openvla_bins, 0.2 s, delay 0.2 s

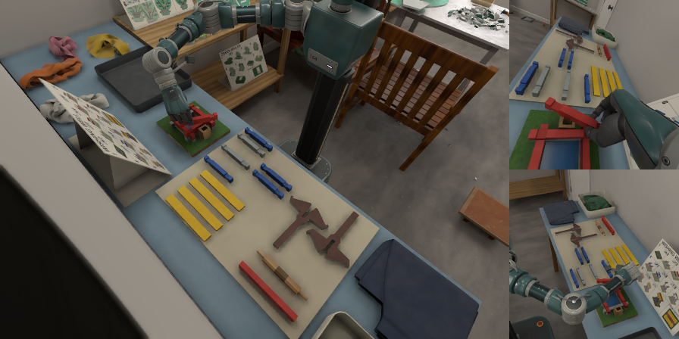R -238 -183 978, 14 51 85, 38 77 -52, 5, tips 15 32 124, 16 60 125, 6 44 72, -10 40 64, -22 39 58. Base. Camera 835, 6 -57 -82

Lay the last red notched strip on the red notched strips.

108 113 147 129 113 105 5 128 128 128 128 128 128 128 128 128 128 128 128 128 128 128 128 128 128
